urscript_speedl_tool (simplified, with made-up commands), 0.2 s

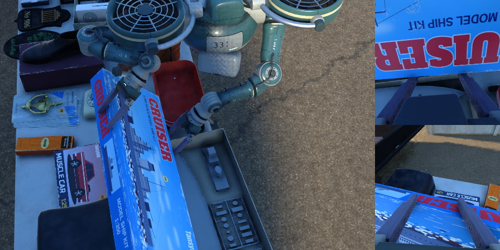R -285 1348 1116, -64 60 -47, -45 21 87, 80. L -83 1550 1160, -62 76 -18, -23 3 97, 80. Camera 1737, -1 78 63, 100 2 0

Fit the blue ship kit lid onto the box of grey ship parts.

right: speedl(in_tool([-0.075, -0.030, -0.009, 0.03, -0.31, 0.11]), a=5)
right: rq_move(0)
left: speedl(in_tool([-0.074, -0.022, -0.090, 0.01, -0.32, 0.00]), a=5)
left: rq_move(0)
